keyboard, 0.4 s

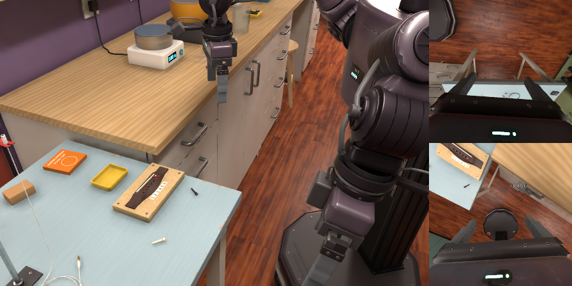R 6 391 789, 0 100 0, -20 0 98, 110. L 143 404 311, -22 97 -5, -37 -13 -92, 110. Camera 600, 0 58 81, 100 0 0

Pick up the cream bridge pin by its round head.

L> a11 f38 s3 k10 e28 j9
